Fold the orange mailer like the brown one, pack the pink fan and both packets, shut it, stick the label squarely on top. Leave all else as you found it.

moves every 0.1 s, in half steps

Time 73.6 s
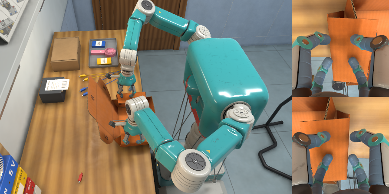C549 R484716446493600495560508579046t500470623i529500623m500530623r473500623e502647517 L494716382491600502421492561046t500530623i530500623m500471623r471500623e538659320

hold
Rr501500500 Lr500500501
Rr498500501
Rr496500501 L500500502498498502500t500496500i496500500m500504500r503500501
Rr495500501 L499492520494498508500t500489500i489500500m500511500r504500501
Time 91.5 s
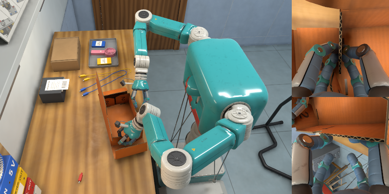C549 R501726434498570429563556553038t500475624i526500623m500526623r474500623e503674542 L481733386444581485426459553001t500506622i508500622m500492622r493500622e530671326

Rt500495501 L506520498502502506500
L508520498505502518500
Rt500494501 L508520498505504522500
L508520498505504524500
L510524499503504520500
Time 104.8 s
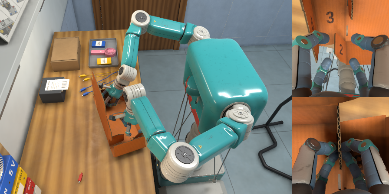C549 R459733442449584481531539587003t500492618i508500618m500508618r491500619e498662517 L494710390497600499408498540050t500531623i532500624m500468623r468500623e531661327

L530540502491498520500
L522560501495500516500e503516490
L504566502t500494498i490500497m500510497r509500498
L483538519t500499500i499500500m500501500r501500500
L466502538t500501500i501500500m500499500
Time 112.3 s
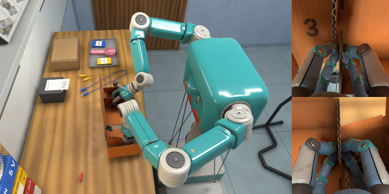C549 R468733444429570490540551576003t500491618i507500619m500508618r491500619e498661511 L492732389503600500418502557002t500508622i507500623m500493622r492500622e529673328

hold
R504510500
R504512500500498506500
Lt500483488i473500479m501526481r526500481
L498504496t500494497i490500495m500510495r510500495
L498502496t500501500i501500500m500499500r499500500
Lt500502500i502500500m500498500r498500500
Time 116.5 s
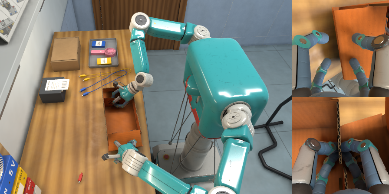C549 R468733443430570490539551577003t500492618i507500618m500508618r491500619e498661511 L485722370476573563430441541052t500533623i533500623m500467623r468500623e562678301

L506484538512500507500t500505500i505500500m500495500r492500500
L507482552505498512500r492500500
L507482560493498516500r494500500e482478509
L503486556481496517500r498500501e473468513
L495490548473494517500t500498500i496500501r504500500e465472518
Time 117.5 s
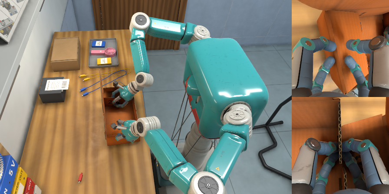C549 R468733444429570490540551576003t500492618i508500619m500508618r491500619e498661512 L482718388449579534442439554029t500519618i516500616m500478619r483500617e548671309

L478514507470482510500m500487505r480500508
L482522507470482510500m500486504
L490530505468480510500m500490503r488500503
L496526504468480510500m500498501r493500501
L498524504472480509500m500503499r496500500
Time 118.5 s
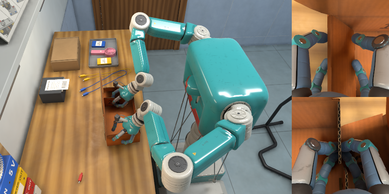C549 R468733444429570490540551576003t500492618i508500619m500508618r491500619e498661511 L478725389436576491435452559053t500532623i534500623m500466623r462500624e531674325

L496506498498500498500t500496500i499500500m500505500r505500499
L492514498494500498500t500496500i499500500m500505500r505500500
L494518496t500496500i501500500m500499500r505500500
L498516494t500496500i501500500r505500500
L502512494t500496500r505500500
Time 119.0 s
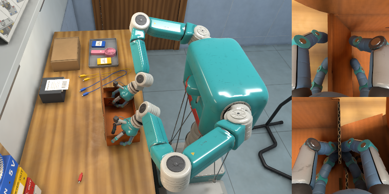C549 R468733444429570490540551576003t500492618i508500619m500508618r491500619e498661511 L477729388437577489435454560045t500526623i534500623m500469623r467500623e530676325

L502508494t500496500r505500500
L502506494t500496500r505500500
L502504494t500496500r499500500
L502502494t500496500
L502502494t500496500r498500500
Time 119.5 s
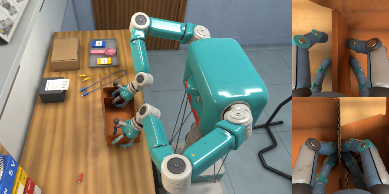C549 R468733444429570490540551576003t500492618i508500619m500508618r491500619e498661511 L477731387437577489435454560040t500521623i534500623m500467623r470500623e531677324

L502502492t500501500i498500500m500502500r502500500e502496500
Lt500492496i485500496m500516495r516500495
Lt500483491i472500489m500528488r529500488
Lt500477486i467500482m500533482r534500481
Lt500483489i478500488m500521488r521500488
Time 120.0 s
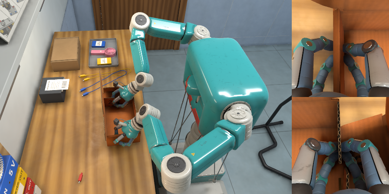C549 R468733443429570490539551576003t500492618i507500619m500508618r491500619e498661511 L477731387437577488434455560015t500510618i518500618m500482619r488500617e531676325

Lt500485492i480500489m500523487r514500494
Lt500487493r512500495
Li480500489m501522487
Lm501522486
Lt500489493i482500490m501520488r509500495
L502504496t500492495i486500492m502516491r504500498
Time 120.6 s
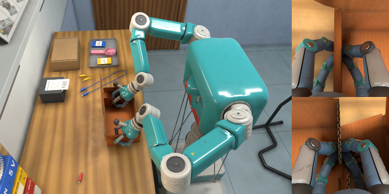C549 R468733443429570490539551576003t500492618i507500619m500508618r491500619e498661511 L477731387437577487433455559012t500509619i516500619m500484619r489500618e531676325

L502512494t500494496i489500494m502513493r501500500
L502518494t501495497i491500495m502511494r498500501
L502522494t501495498i492500496m503510495r497500502
L502528494i494500498m500507497r504500498
L502530494t500496498i496500499m500506498r504500498
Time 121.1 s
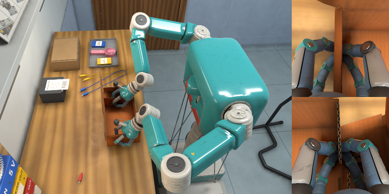C549 R468733443429570490539551576003t500492618i507500619m500508618r491500619e498661511 L477732386437577486433456559012t500510620i516500618m500484618r488500619e530677325

L502532494
L502534494m500505499r502500499
Li497500499r501500499
Lt500497498
Lm500505498
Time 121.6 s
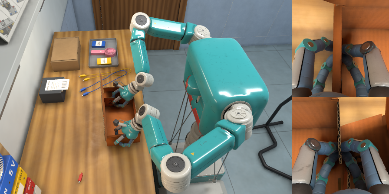C549 R468733444429570490539551576003t500492618i507500619m500508618r491500619e498661511 L477732387439578486432457559013t500510619i517500619m500484619r490500617e530677325

hold
hold
hold
L502532492t500497499
L502538492
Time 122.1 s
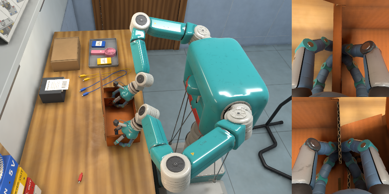C549 R468733444429570490539551576003t500492618i507500619m500508618r491500619e498661511 L477733387439578486432457559013t500510619i517500619m500484619r490500617e530677325

L502540492
L502540492
hold
Lr499500500
hold
hold
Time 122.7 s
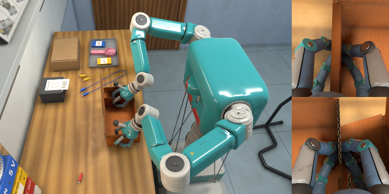C549 R469733444429570490539551576003t500492618i507500619m500508618r491500619e498661511 L477734387440578485431458559013t500509619i518500619m500483619r489500617e530678326

Rt500511492i479500483m500479484r522500483 L500526492t500492495i489500494m500512494r507500496
R498510500t500510493i481500485m500480485r521500485 L499518490t500490494i485500492m500516492r511500494
R498504500t500509494i482500486m500481486r520500486 L499510490t500490493i485500492m500517491
R498498500i482500487m500482487r519500487 L499506490i485500492
R498494500t500508494i483500487 L500504492r510500494
R498486502498500504500i483500488m500483488r518500488 L500504494504508508500t500491494
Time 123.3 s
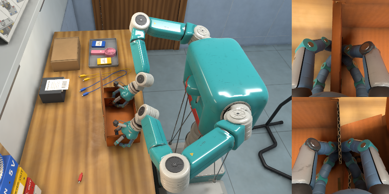C549 R469733443429570490540551576003t500491618i507500619m500508618r491500619e498661511 L477733386440578486431458559012t500508619i517500619m500483619r490500617e530677326

R496468502500496496500t500508495 L500506494
R496448500503492486500i484500489e511456521
R496426502505494478500m500484489r517500488e517438525
R500410504501496472500t500507496i488500492m500487492r513500492e522438533
R507402510494492468500t500503498i496500497m500495497r504500497
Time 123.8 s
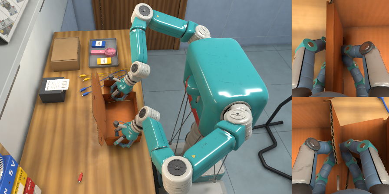C549 R469721443440579492544542579005t500490619i506500618m500509619r491500619e501649515 L477733386438578490434455560010t500508618i517500619m500485619r489500617e532678323

R511408525488490469500t500500499i502500500m500500499r499500500
R509428560482490469500t500500499i504500501m500500499r498500500 Lm500512493r515500492
R505452590476492471500t500502497i505500501m500499498r497500500 Lt500490494r517500491
R494478608473496473500t500505496i506500501m500499498r496500500 Lm500513492
R492510607471498473500t500493499i517500503m500513501r484500503
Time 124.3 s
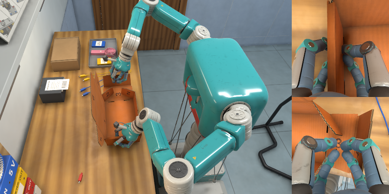C549 R472706460468591475546538580014t500485620i510500619m500512619r488500619e509648541 L477733386437577492435454560009t500509619i516500619m500486618r487500618e533678322

R492548581473496473500t500482502i523500504m500523503r478500503 Lr512500493
R491558553475494477500t500483503i520500503m500525503r481500503e521550561
R493538526483496487500t500489502i513500502m500522502r488500502
R498512508t500495501i507500501m500516501r494500501
Rm500503500
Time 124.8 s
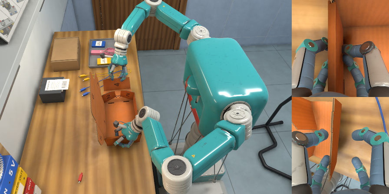C549 R471716472484589458550544574062t500466623i534500623m500541623r466500623e514658556 L477733386438578489434456560009t500509619i516500619m500486618r487500618e532678324

Rt500499500m500496500r498500500
Rm500493500
Ri501500500
Lm501514492
R502496498 Lm501514492
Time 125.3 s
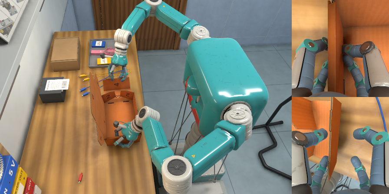C549 R471716472484589458550544574058t500465623i535500623m500536623r465500623e514658556 L477733386438578489434456560009t500509619i516500619m500486618r487500618e532678324

Lm501514492
R502498498 Lm502514492
Lm502514492
Lm502514492
Rt500497500i503500500m500502500r497500500 Lm502514492
R502482500504500498500t500489500i511500500m500511500r489500500 L502506500496498504500i486499492m502514492r512499494
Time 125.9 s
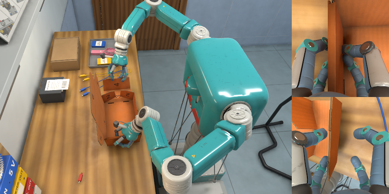C549 R471716472484589458550544575060t500463623i537500623m500537623r463500623e514657556 L477733386438578489434456560009t500509619i516500619m500486618r487500618e532678324

R502462498508500496500t500481500i519500500m500519500r481500500 L502506500494496502500i486499492m502514492r512499494
R501446488512502495500t500476500i525500500m500525500r475500500 L502506502494496502500i486499492m502514491r512499494
R503442476516504495500t500479500i522500500m500522500r478500500 L502508502492494502500t501489493i486499492m502514491r512499493
R504460468516504495500 L500508502492494502500t501489493i486499492m503514491r511499494
R504484466512502497500r493500499 L500508502494494502500t501489493i487499492m503514491r511499494
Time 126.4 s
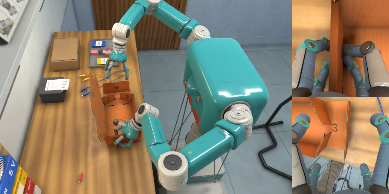C549 R471704468487594469553533578115t500435624i564500624m500564624r436500624e511651548 L477733386440578482431460560010t500509619i515500619m500486618r488500618e529678327

R504498466510500497500 L502508502496496504500t501489493i487499492m503514491r511499494
R504500466510500497500t500499500 L502508502498496504500t501489493i487499493m503514492r510499494
R506500466510502497500 Lt501489493i487499493m503514492r510499494
R506500468508502498500 Lt501489493i487499493m503514492r510499494
R504500468508500498500 Lt501489493i487499492m503514491r510499494
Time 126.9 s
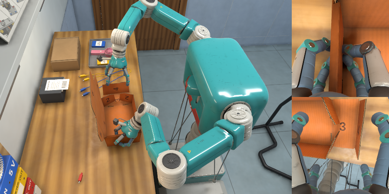C549 R473705458490597478555524580119t500433623i566500624m500566623r433500623e506649537 L477733386440577479430461560010t500509619i515500619m500486618r488500618e528678329

R504502468508500498500 Lt501489493i487499492m503514491r510499494
R506502468508502498500 Lt501489493i487499492m504514491r510499494
R506504468510502497500 Lt501489493i487499493m504515492r510499495
R504506468510500497500e492494452 Lt501489493i487499493m504515492r510499495
R504508468508500498500e494494454 Lt501489493i487499493m504515492r510499495
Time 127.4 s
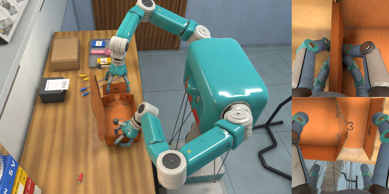C549 R474707449492599487556515581119t500433623i566500624m500566623r433500623e503648524 L477733386440577479430461560010t500509619i515500619m500486618r488500618e528678329

R506508470508502500500 Lt501489493i487498492m504515491r510498494
R507512472510502499500 Lt501489493i487498492m504515491r509498494
R507514472510500497500 Lt501489493i487498492m504515491r509498495
R505514472508500498500 Lt501489493i487498492m504515491r509498495
R505514474508502498500 Lt501489493i487498492m504515491r509498495
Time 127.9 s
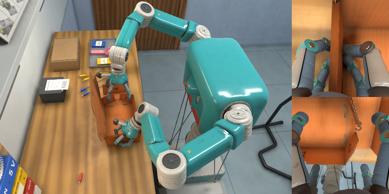C549 R475711441494600495557507582119t500433623i566500624m500566623r433500623e501648512 L477733386440577479430461560010t500509619i515500619m500486618r488500618e528678329

R507516474510502497500 Lt501489493i487498492m504515491r509498495
R505510482 Lt501489493i486498492m504515491r509498495
Lt501489493i486498492m504515491r509498495
Lt501489493i486498492m504515491r509498495
Lt501489493i486498492m504515491r508498495
Lt501489493i486498492m505515491r508498496
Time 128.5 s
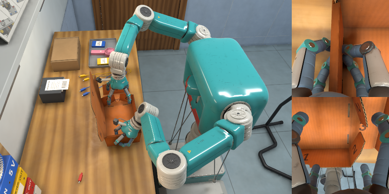C549 R476713438495600499558504582119t500433623i566500624m500566623r433500623e501649506 L477733386440577479430461560010t500509619i515500619m500486618r488500618e528678329

Lt501489493i486498492m505515491r508498496
Lt501489493i486498492m505515491r508498496
R500498502 Lt501489493i486498492m505515491r508498496
Lt501489493i486498492m505515491r508498496
Lt501489493i486498492m505515491r508498496
Lt501489493i486498492m505515491r508498496
Lt501489493i486498492m505515491r507498496
R498506502500498502500 Lt501489492i486498491m505515490r507498496
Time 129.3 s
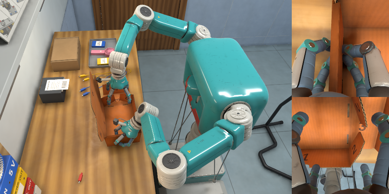C549 R475713439495600499558504582119t500433623i566500624m500566623r433500623e501649507 L477733386440577479430461560010t500509619i515500619m500486618r488500618e528678329

R494530508499496510500 Lt501489492i486498491m505516490r507498496
R493552514497496514500 Lt501489493i486498492m505515491r507498497
R497564510497498512500 Lt501489493i486498492m505515491r507498497
R500558498499500510500 Lt501489493i486498491m505515490r507497496
R505536478 Lt501489493i485498491m505515490r507497496
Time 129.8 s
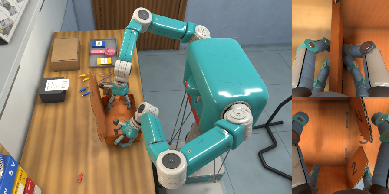C549 R474726440485599497555511583119t500433623i566500624m500566623r433500623e499654509 L477733386440577479430461560010t500509619i515500619m500486618r488500618e528678329

R510512459 Lt501489493i485498491m505515490r507497496
R511502451 Lt501489493i485497492m505516490r507497497
R513498447 Lt501489493i485497491m505516490r506497497
R513496445 Lt501489493i485497491m506516490r506497497
R511496447 Lt501489493i485497491m506516490r506497497
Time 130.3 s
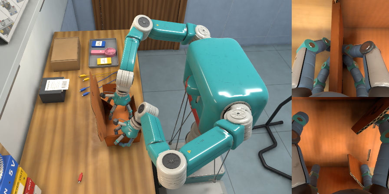C549 R477728426485599497555511583120t500433623i567500623m500567623r433500623e500657497 L477733386440577479430461560010t500509619i515500619m500486618r488500618e528678329

R510498455 Lt501489493i485497491m506516490r506497497
R508498466 Lt501489493i485497491m506516490r506497497
Rm500501500 Lt501489493i485497491m506516490r506497497
R498496504 Lt501489493i485497491m506516490r506497497
R495492526 Lt501489493i485497491m506516490r506497497
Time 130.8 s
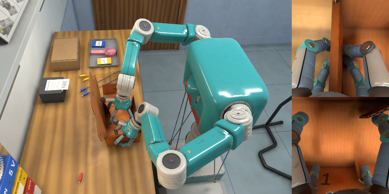C549 R478728421485599497555511583120t500433623i566500624m500567623r433500623e501658490 L477733386440577479430461559010t500509619i515500619m500486618r488500618e528678329

R492486542i500500499 Lt501489493i485497491m506516490r506497497
R490474547 Lt501489493i485497490m506516489r506497497
R492458542 Lt501489493i485497490m506516489r505497497
R494434534 Lt501489493i485497490m506516489r505497497
R494424534498500498500t500507500i493500500m500494500r507500500 Lt501489493i485497491m506516490r505497498
